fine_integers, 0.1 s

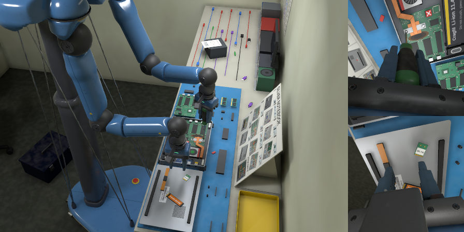R 434 -248 111, 0 0 -100, 100 -1 0, 44. L 512 -3 172, 0 0 -100, -87 49 0, 30. Base. Camera 618 -1194 1259, -15 73 -67, 98 19 -1
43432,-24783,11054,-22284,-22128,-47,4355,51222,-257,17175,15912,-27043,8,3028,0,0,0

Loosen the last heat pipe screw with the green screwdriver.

43420,-24780,11052,-22284,-22128,-47,4355,51286,-349,17257,8505,-30200,-6,2008,-1,-12,-2
